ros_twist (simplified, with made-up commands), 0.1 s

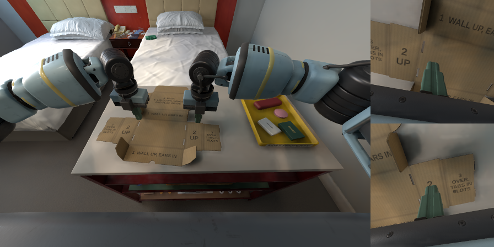R 522 -50 894, 0 0 -100, -10 -99 -1, 0. L 539 187 893, 0 0 -100, -8 -100 0, 0. Base. Head 0 52. Camera 200 0 1274, 62 0 -78, 0 -100 0

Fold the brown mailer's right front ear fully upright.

right_twist: {linear: {x: -0.161, y: -0.033, z: -0.035}, angular: {x: 0.00, y: 0.00, z: 0.00}}
right_gripper: {position: 0.000}
left_twist: {linear: {x: -0.201, y: 0.012, z: -0.077}, angular: {x: 0.00, y: 0.00, z: 0.00}}
left_gripper: {position: 0.000}
cmd_vel: {linear: {x: 0.000, y: 0.000}, angular: {z: 0.00}}
head: {pan: 0.00, tilt: 0.00}
